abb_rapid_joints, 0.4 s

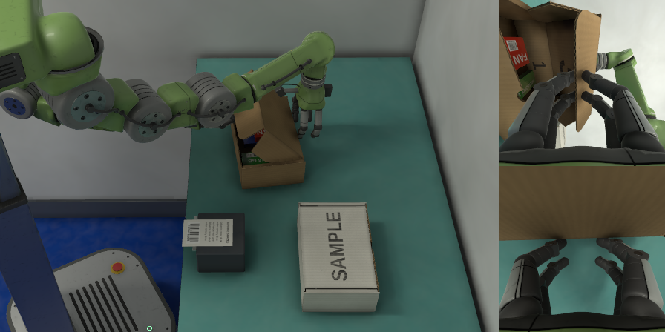R joints -5 46 13 38 137 126 73, 656 -138 79, -6 2 -100, 37 93 0, 44, tips 18 -30 147, 18 30 146, -18 30 147, -18 -30 147. L joints -44 -20 6 109 86 26 79, 489 -66 166, 93 -37 5, -5 2 100, 0, tips 19 6 147, 18 -9 148, -18 -9 148, -18 7 146. Torso joints 710. Base. Camera -121 -1212 1355, 33 59 -74, 87 -49 0
T_ROB_R: MoveAbsJ [-5.1,46.3,13.5,38.0,137.3,126.0,72.5], vmax, fine, tool0;
T_ROB_R: g_MoveTo 43.7;
T_ROB_R: Set_thumb [18.3,-29.9,146.7];
T_ROB_R: Set_index [18.4,29.8,146.5];
T_ROB_R: Set_middle [-18.4,29.6,146.9];
T_ROB_R: Set_ring [-18.4,-29.8,146.8];
T_ROB_L: MoveAbsJ [-44.3,-19.7,5.7,108.5,86.2,26.1,78.8], vmax, fine, tool0;
T_ROB_L: g_MoveTo 0.0;
T_ROB_L: Set_thumb [18.7,6.1,146.8];
T_ROB_L: Set_index [18.4,-9.0,148.1];
T_ROB_L: Set_middle [-18.4,-9.3,147.6];
T_ROB_L: Set_ring [-18.4,6.6,145.9];
Set_torso [709.7];
Set_base [0.0,0.0,0.0];

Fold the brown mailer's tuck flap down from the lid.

T_ROB_R: MoveAbsJ [-4.9,38.0,24.4,42.8,129.1,137.4,65.1], vmax, fine, tool0;
T_ROB_R: g_MoveTo 44.1;
T_ROB_R: Set_thumb [19.1,-29.9,145.9];
T_ROB_R: Set_index [18.4,30.6,147.3];
T_ROB_R: Set_middle [-18.4,30.4,146.7];
T_ROB_R: Set_ring [-18.4,-30.0,146.7];
T_ROB_L: MoveAbsJ [-43.9,-18.5,5.1,107.1,85.4,25.5,80.3], vmax, fine, tool0;
T_ROB_L: Set_thumb [17.8,-6.1,141.2];
T_ROB_L: Set_index [18.4,5.0,141.1];
T_ROB_L: Set_middle [-18.4,3.7,141.6];
T_ROB_L: Set_ring [-18.4,-1.4,141.9];
Set_base [-0.2,0.0,0.0];
